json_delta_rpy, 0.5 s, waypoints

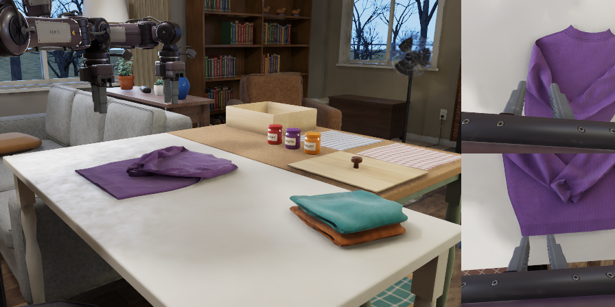R 246 68 187, 0 0 -100, 37 -93 0, 25. L 467 201 186, 0 -1 -100, 36 -93 1, 34. Base. Camera 243 -1159 367, 29 92 -26, 95 -30 0

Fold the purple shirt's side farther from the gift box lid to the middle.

{"right": {"position": {"x": 0.0, "y": -0.3, "z": 0.1}}, "left": {"position": {"x": 8.6, "y": -19.4, "z": 0.0}, "rotation": {"roll": 0.1, "pitch": -0.1, "yaw": -0.2}}, "base": {"forward": -7.6, "left": 19.3, "turn_left": 0.0}}
